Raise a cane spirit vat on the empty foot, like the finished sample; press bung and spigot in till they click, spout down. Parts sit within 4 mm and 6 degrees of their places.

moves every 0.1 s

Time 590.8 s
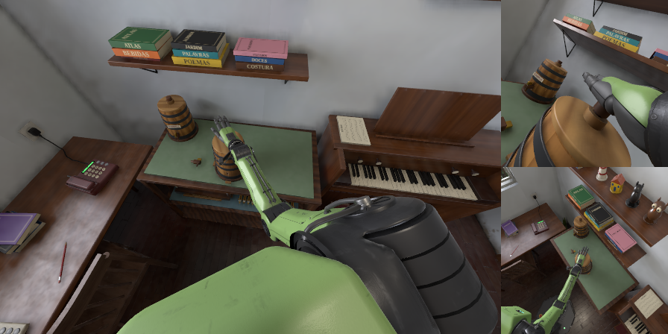C557 R469659391476583550467445577030t556604574i527643597m504653602r482645597e522627283

R500508500500500499500
R500506501
R500504501500500500500
R500504500
R500504500
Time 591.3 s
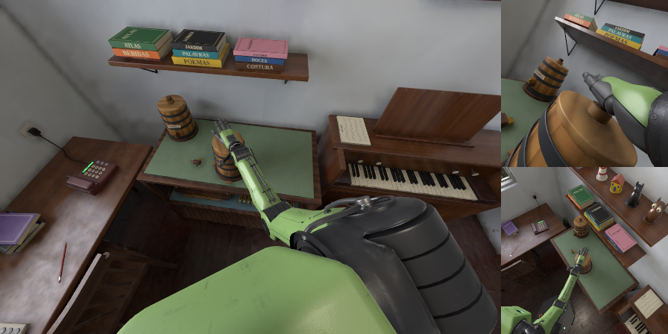C557 R469662391477584550466445577030t556604574i527643597m504653602r482645597e522627284

R500503500
R500502500
R500503500
R500503501
R499503502
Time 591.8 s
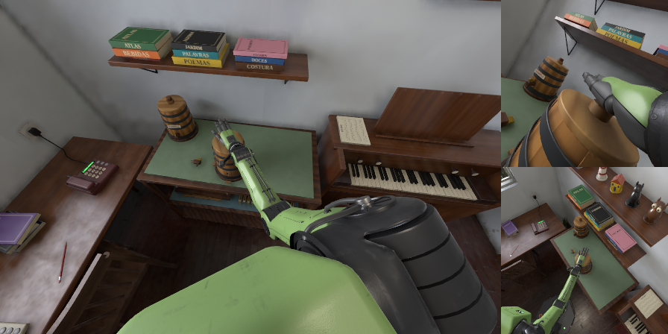C557 R469663391477583550467445576030t556604574i527643597m504653602r482645597e522627284

R499503503
R499503503
R499504503
hold
R499505502
R499506501
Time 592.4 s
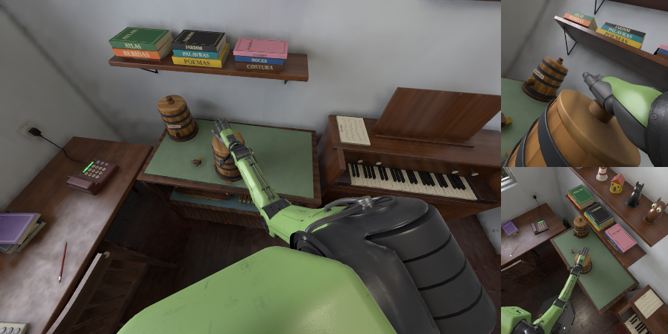C557 R469663393477583550467444576030t556604574i527643597m504653602r482645597e521626286

R499507501
R499509501
R499511500
R499512500
R499514501
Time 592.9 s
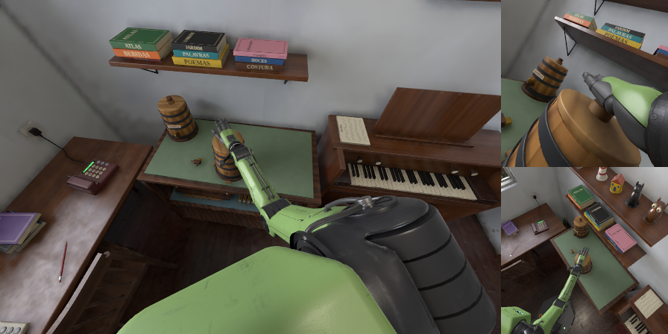C557 R469663393477583551467444576030t556604574i527643597m504653602r482645597e521626287

R499515501
R499516500
R498517500
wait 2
R498517501
R498518502
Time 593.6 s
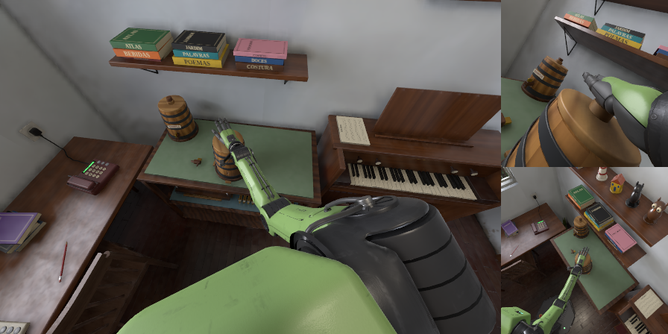C557 R469663394477583551466444576030t556604574i527643597m504653602r482645597e521626288

hold
R498518502
hold
R498519502
hold
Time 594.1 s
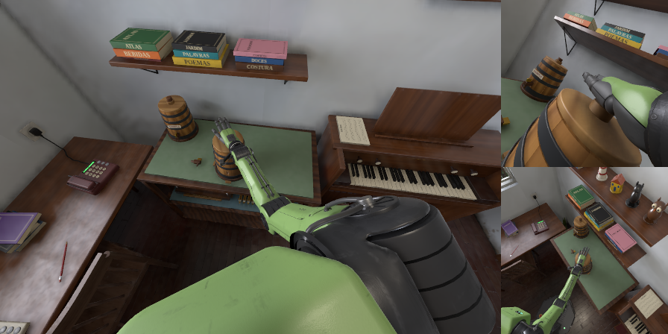C557 R469663395477582552467443575030t556604574i527643597m504653602r482645597e521625289

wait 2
R498517500
R498515500
R497513500
R497511500
R497509500
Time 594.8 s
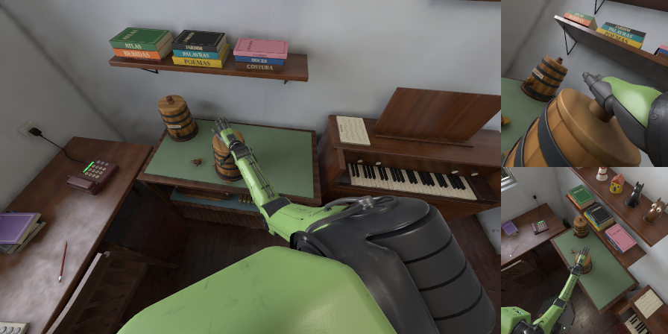C557 R469663394477583551466444576030t556604574i527643597m504653602r482645597e521625288

R497508500
R497507500
R498506500
R498505500
R498504500
hold
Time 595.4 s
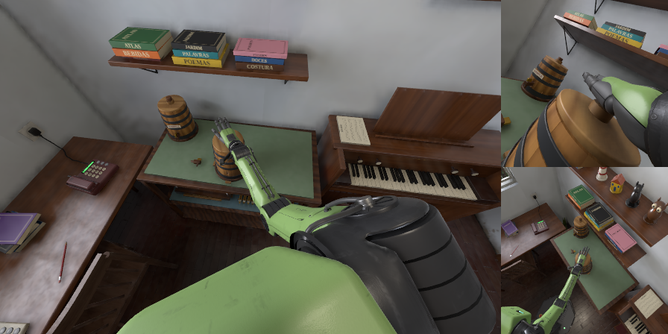C557 R469663394477583550466445576030t556604574i527643597m504653602r482645597e521626287

hold
hold
R498504501
hold
hold
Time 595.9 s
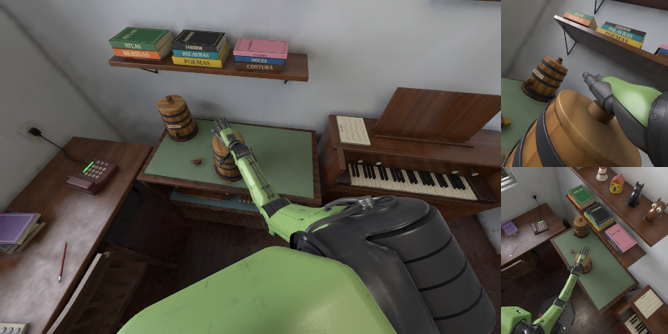C557 R469663394477583550467445576030t556604574i527643597m504653602r482645597e521625287

R499504500
hold
hold
R499503499
R499502499
R499501499
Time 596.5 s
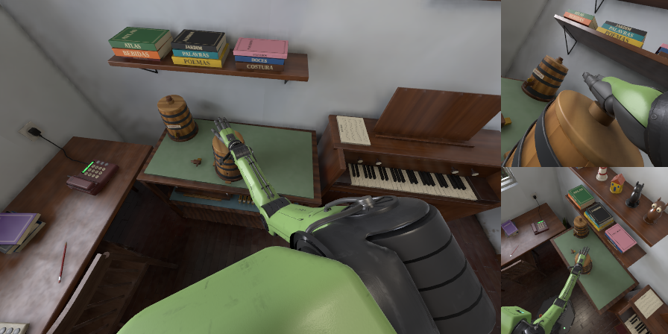C557 R469663393477584550467445577030t556604574i527643597m504653602r482645597e521625287

R500500500
R500499500
R500498500
R500494499
R500489499
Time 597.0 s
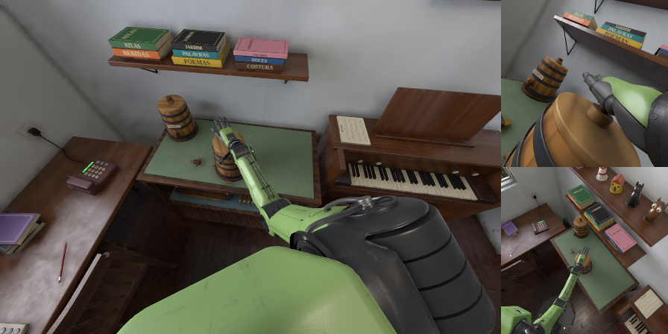C557 R469661393477584550467445577030t556604574i527643597m504653602r482645597e521626286

R500485499
R500483499
R500485498
R500489498
R500495499
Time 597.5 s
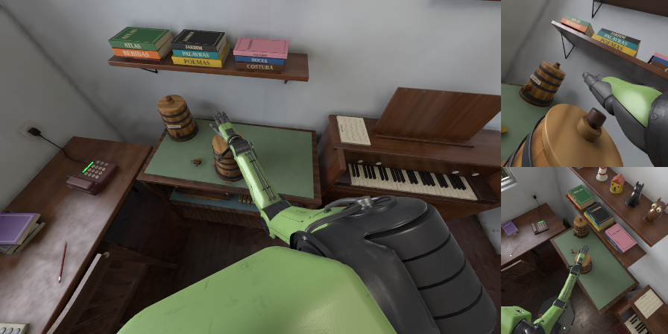C557 R469653392477584550467445577030t556604574i527643597m504653602r482645597e522626285

hold
R500500500
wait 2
R500503501
R499506502
R499509502
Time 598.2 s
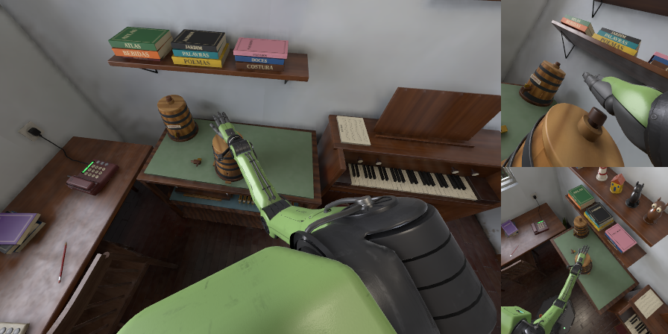C557 R469655393477584550466445577030t556604574i527643597m504653602r482645597e521626285

R499511502
R499512502
R499511502
R499509501
R500507501
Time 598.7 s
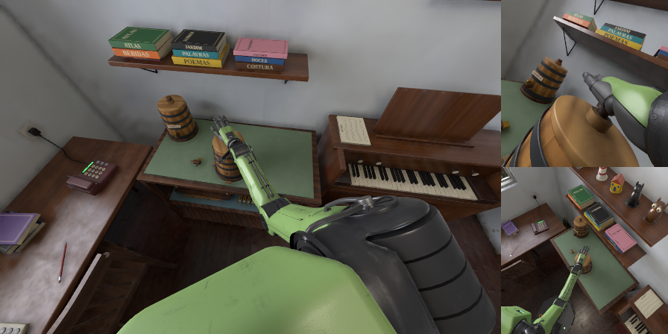C557 R468661394477584550467445577030t556604574i527643597m504653602r482645597e521625287

R500506501
R500504500
R500503499
R500503499
hold
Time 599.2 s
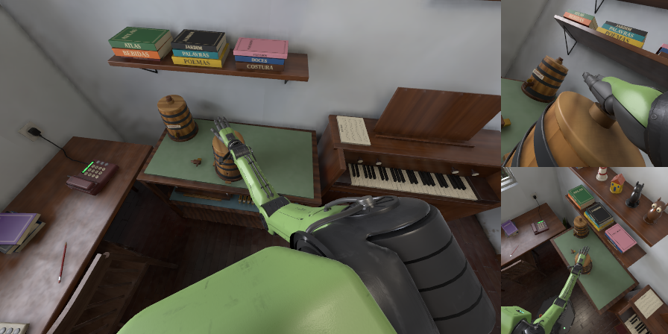C557 R468663394477584550467445577030t556604574i527643597m504653602r482645597e521625287

R500502500
R500502499
R501502499
R501503498
R501503498
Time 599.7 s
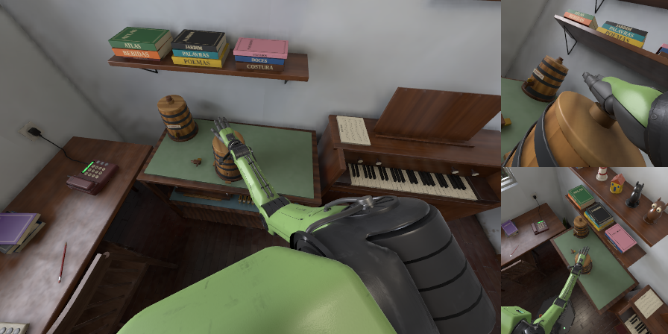C557 R469663394477584550466445577030t556604574i527643597m504653602r482645597e521625287

R501503498
R501503497
R501503498
hold
hold
R501503499
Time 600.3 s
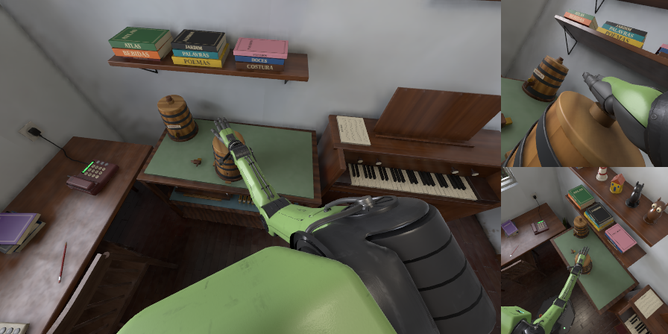C557 R469663393477584550466445577030t556604574i527643597m504653602r482645597e521626286

R502503498
hold
R502503498
R502503498
R502503498
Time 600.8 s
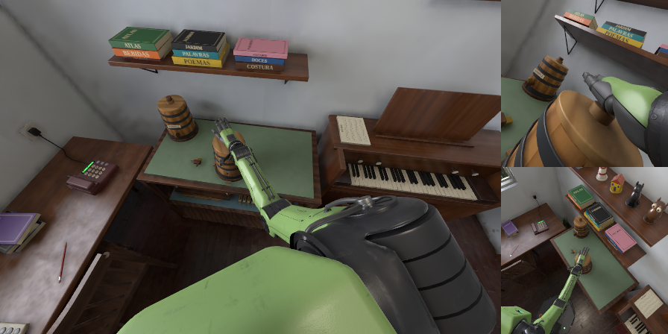C557 R469663392477584550466445577030t556604574i527643597m504653602r482645597e522626286

hold
hold
hold
R500504500
R500505500
R500507500
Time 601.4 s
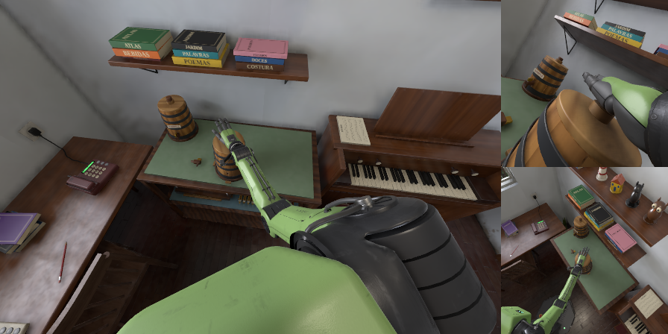C557 R470663393477583550467445576030t556604574i527643597m504653602r482645597e522626286

R500508500
R500510501
R499512501
R499513500499500500500
R499514500
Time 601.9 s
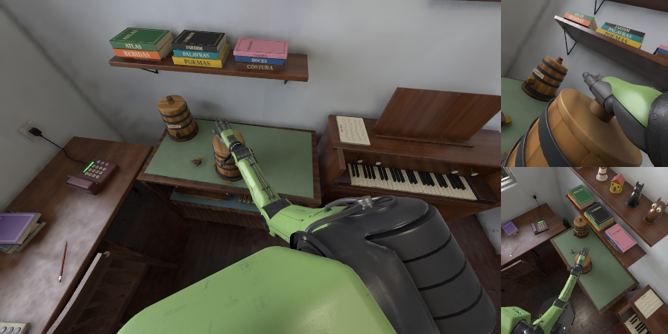C557 R470664393477583551467444576030t556604574i527643597m504653602r482645597e522626287

R499515501
R499516501
hold
R499516500
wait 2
R499514500
R498511500
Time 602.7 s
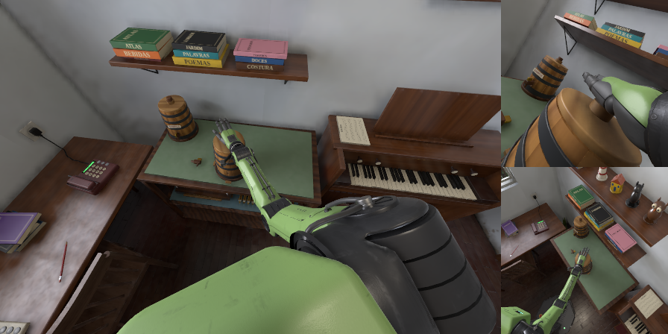C557 R470664394477583551466444576030t556604574i527643597m504653602r482645597e522626288

R498509500
R498506500
R498503500
R497501500
R497499499
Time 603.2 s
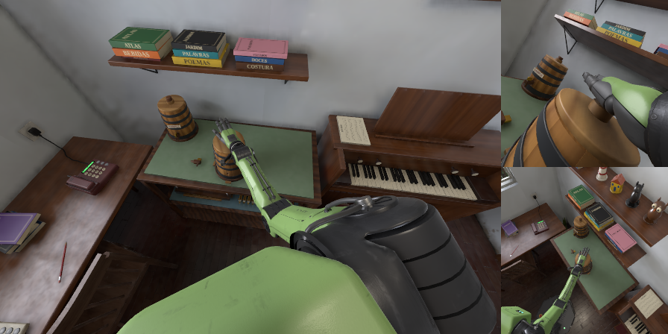C557 R470663393477584550466445577030t556604574i527643597m504653602r482645597e522626286

R497496499
R497492501
R497488502
R498485502
R498484502
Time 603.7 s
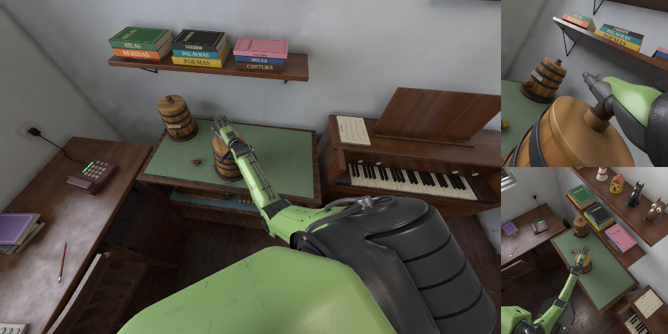C557 R469658393477584550467445577030t556604574i527643597m504653602r482645597e522626285

R498487502
R499490502
hold
hold
R500500500
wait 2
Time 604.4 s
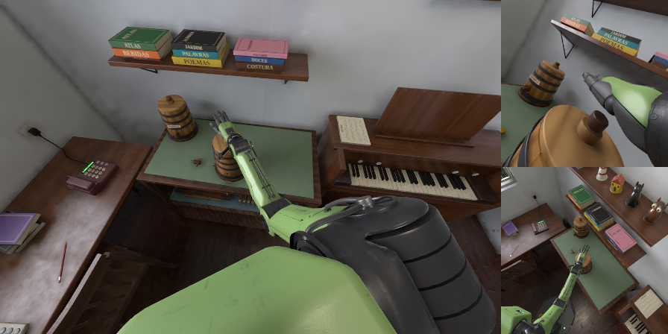C557 R469654394477584550467445577030t556604574i527643597m504653602r482645597e521626286

R500503500
R500506500
R500509500
R500510500
R501511499
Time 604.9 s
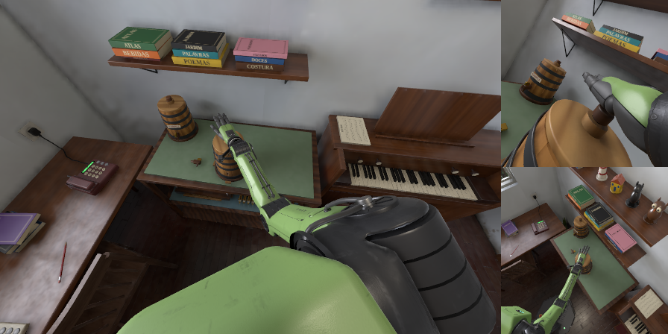C557 R469658394477584550467445577030t556604574i527643597m504653602r482645597e521626286

R501510499
R500509500
R500507500
R500506500
R500505500
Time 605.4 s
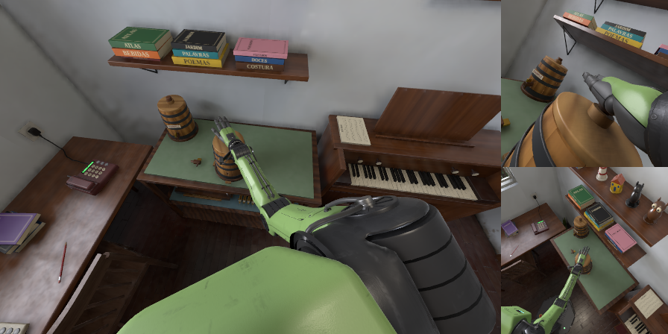C557 R469662394477583550467445577030t556604574i527643597m504653602r482645597e521625286

R500503500
R500503500
R500503500
R500503500
R499504501
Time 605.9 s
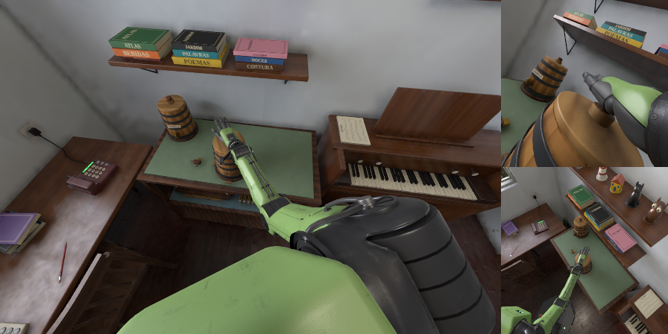C557 R469663394477583550467445576030t556604574i527643597m504653602r482645597e521625287

R499504502
R499504502
R499504502
R499504502
R499504502
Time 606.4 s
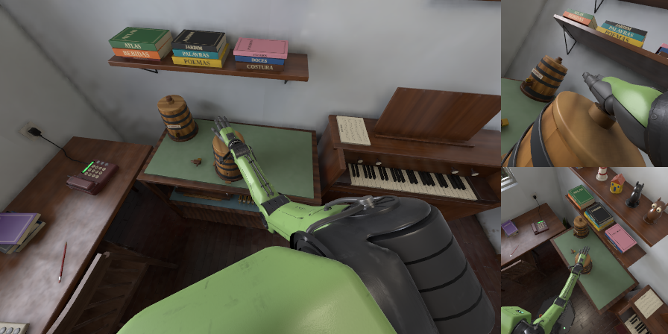C557 R469663395477583550467445576030t556604574i527643597m504653602r482645597e521625288

R499504502
hold
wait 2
R500504499
R500505499
R500507499
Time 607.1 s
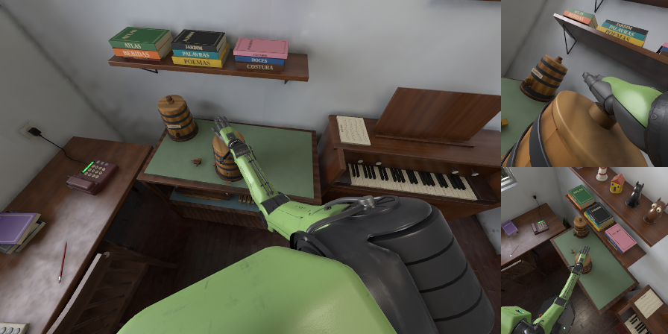C557 R469663396477583550467445577030t556604574i527643597m504653602r482645597e521624289

R500508499
R500510499
R500511499
R500513498
R500514498
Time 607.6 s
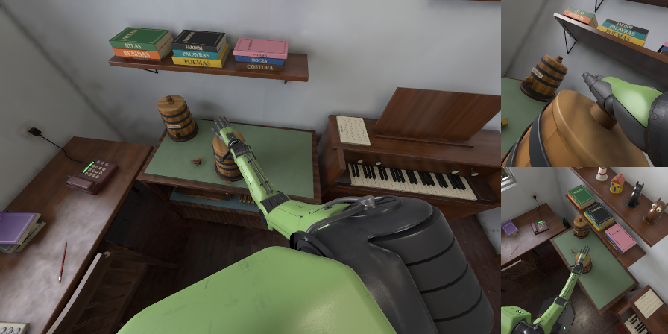C557 R469664396477583550467445576030t556604574i527643597m504653602r482645597e520624290

R500515498
R500516498
hold
hold
R501516497t500501499
hold
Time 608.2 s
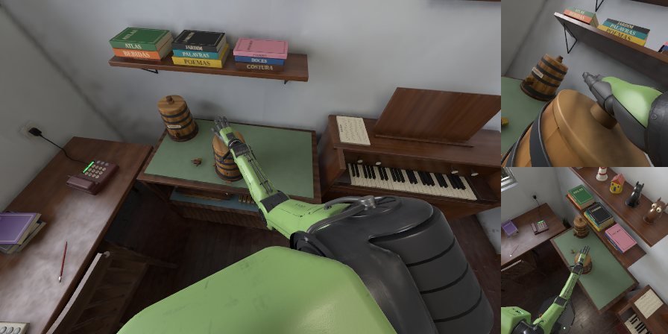C557 R468664397477584550466445577030t556604574i527643597m504653602r482645597e520624291

R501517496
Rt499500500
R501517496t499500501
R500516497t499500501
R500516497t499500501
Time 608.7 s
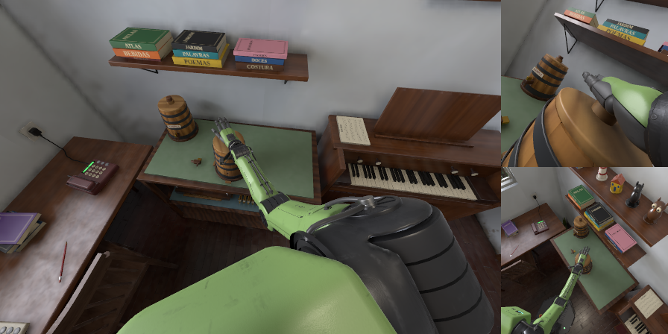C557 R469665396477583550466445576030t557604574i527643597m504653602r482645597e520624290

hold
R500517497t500499500
Rt501500500
Rt499501500
hold
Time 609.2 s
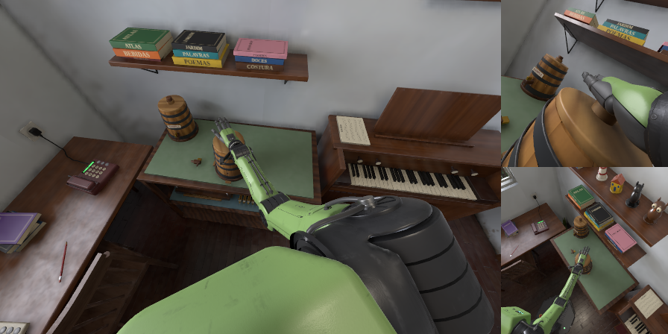C557 R469665396477583550466445576030t557603574i527643597m504653602r482645597e520624290

R500516497t497501500
R500513497t496502500
R500508497t494502500
R500501497t496502500
R499493498t499500500
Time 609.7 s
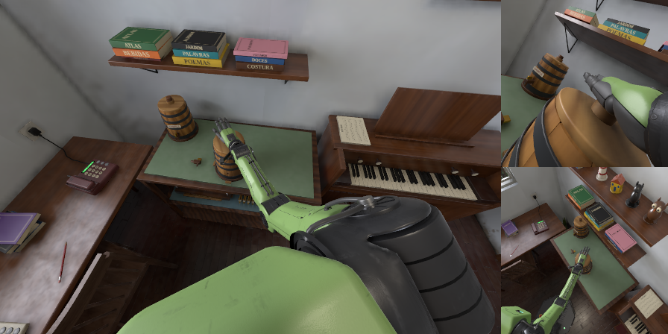C557 R470664395478584549466446577029t553605574i527643597m504653602r482645597e521625288

R498484498
R494476498t501500500
R485476496499498500500t502499500
R474478497499497500500
R468477499501496501500
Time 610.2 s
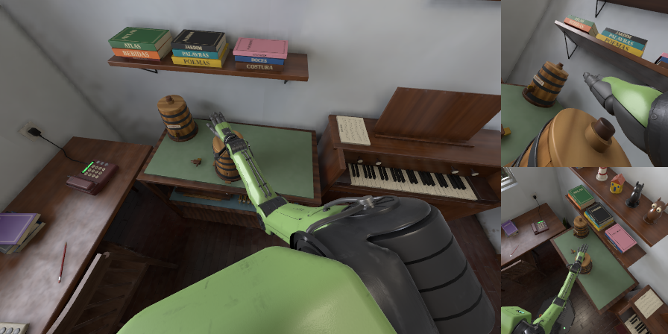C557 R463654394476584548465446576029t555604574i527643597m504653602r482645597e518624287

R465476501502496501500t501500500
R464479502502495501500
R464484503501495500500
R467489503500496500500
R472492502499496500500t501500500
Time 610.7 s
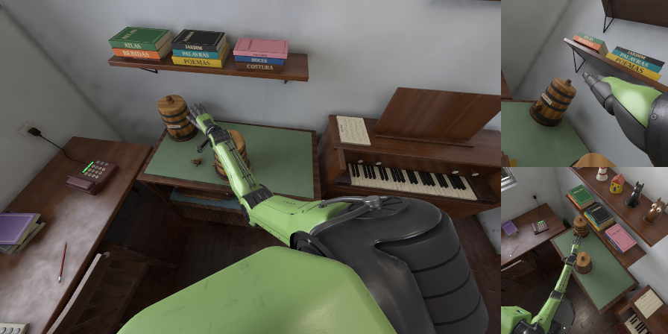C557 R444644395471583548459444572030t556604574i527643597m504653602r482645597e506618292

R480494501499497500500
R486495500499498500500
R492498499t497501500
Rt496501500
Rt497501500
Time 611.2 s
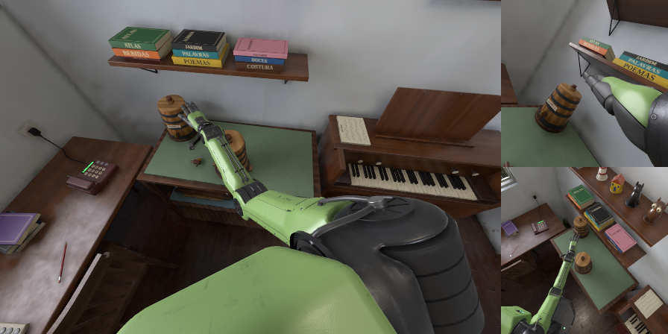C557 R438642395470584546456445571029t555604574i527643597m504653602r482645597e502614294

Rt501500500
R500500500
Rt512492505i498495506m500492507r500498502
Rt522467521i493484516m499455524r501476518
Rt514437539i490476521m500409509r504425518
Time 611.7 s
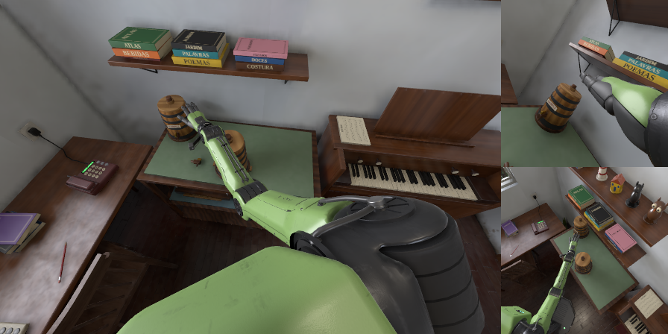C557 R438642395470584546456445571029t566596579i525639603m504641612r482640603e502614294

Rt481414546i491469521m502403472r507401483
Rt442412531i495476513m503436450r507422454
Rt445442514
Rt465468499
Rt487489497m500499496r500499493
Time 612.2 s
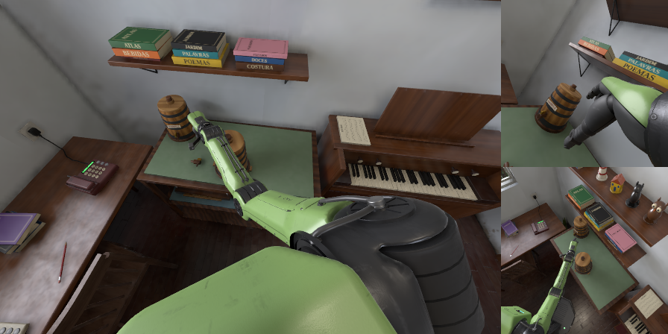C557 R438642395470584546456445571066t520493625i516604624m506544576r490540571e502614294

Rt495495498r500500495
Rr500501496
Rt499504501i499498501
R506500502501501500500t499514502i499490501
R514501506502502499500t500517502i500488501
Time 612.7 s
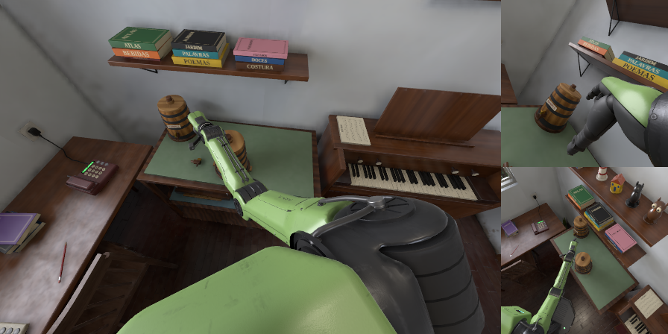C557 R439642395470583546456445571065t515492624i515600625m506544574r490540566e503615294

R524502510503503498500t500513500i500488500
R533502513504504497500t500509499i500490499
R542502515505505497500t500510500i500490500
R547501516506505496500t500514500i500488500
R549500515507505495500t500512500i500488500
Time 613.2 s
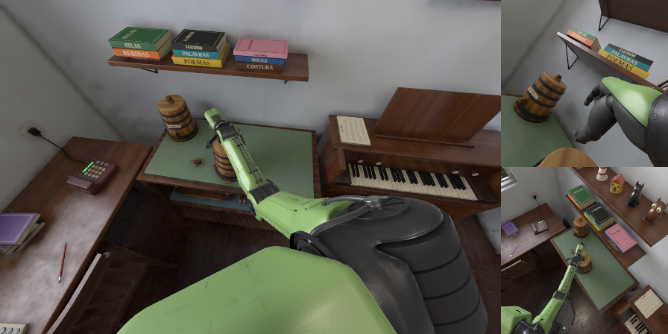C557 R458642403478581555459441570035t515513625i515581626m506544574r490540566e513619295

R550500514507505495500t500509500i500489500
R551498512507504495500t500507500i500495500
R551496511508504494500t500501500i500496500
R551495510508504493500t500503500
R551492508508503493500t500502499i500495499r500500499
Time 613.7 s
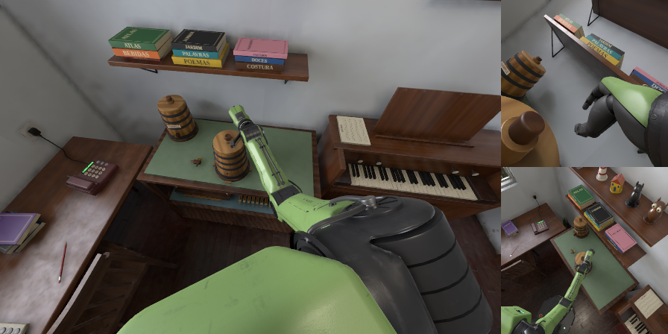C557 R486641409492574567457436564020t515522625i515571625m506543574r490540566e530623295

R551490506508503493500t500501500i500499500r499500500
R551487505508502492500t500501500
R550484504509502491500
R548481502510501491500
R546478500511500490500r501500500
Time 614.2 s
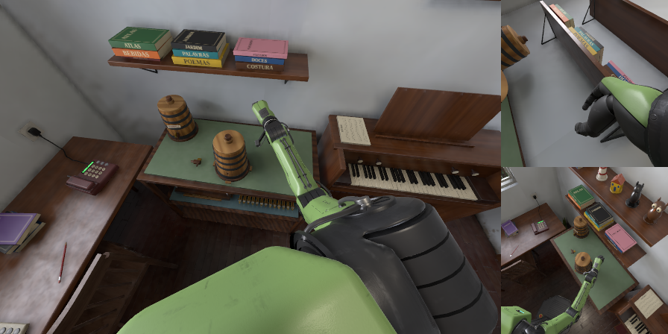C557 R514632412505562579449434555018t515524624i515570625m506543574r489540566e551623293

R545474499511499489500
R541470497512497489500
R537467494512496488500
R530466492512495488500
R523466490512493488500
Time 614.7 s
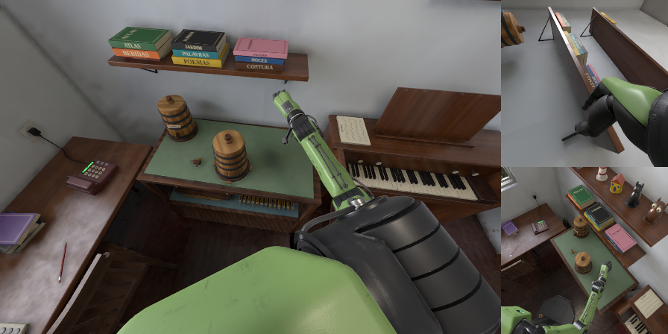C557 R536615409510541591432436536018t515524624i515570625m506543574r490540566e576615290

R515467487511492488500
R509468486510491488500
R504471484509490488500
R499474482508488489500
R494476480507487489500
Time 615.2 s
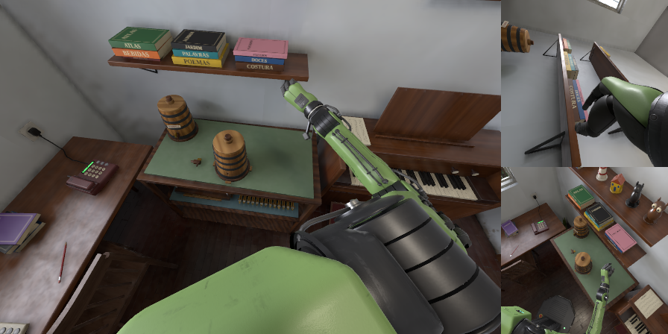C557 R540598401499522598414450511018t515524624i515570625m506543574r490540566e595601287

R491479479506487489500
R488483478505486490500
R486487477504486490500
R484491475503485490500
R484494474502485490500
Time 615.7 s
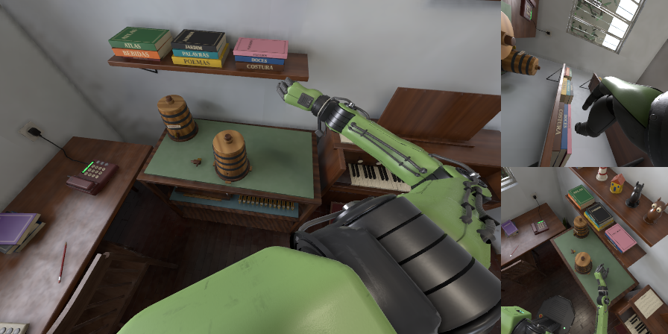C557 R532589388477515596407468483018t515524624i515570625m506543574r490540566e607583287

R484498473501485490500
R484501472500484490500
R486505472499484491500
R489509473497485491500
R493511476496487491500
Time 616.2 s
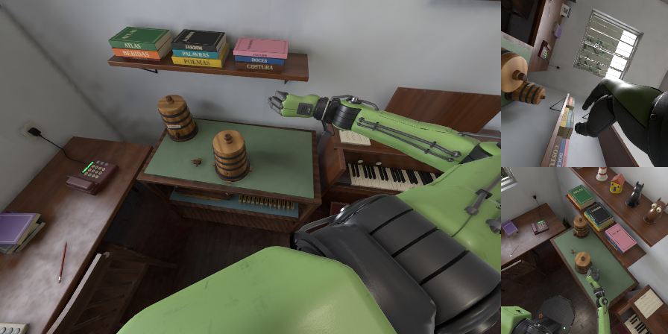C557 R523591373454523586411484456018t515524624i515570625m506543574r490540566e612565289

R496512480496489493500
R498510485497492495500
R499506491498495497500
R499503495498497498500
R500501498499499499500
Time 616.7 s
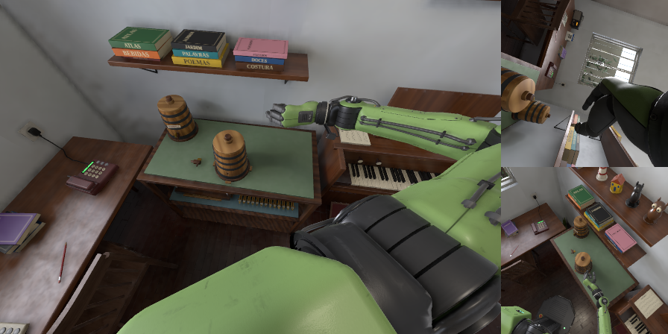C557 R521596365445531578417489446018t515524624i515570625m506543574r490540566e613557291

hold
hold
B502500500
B509500504
B522500512
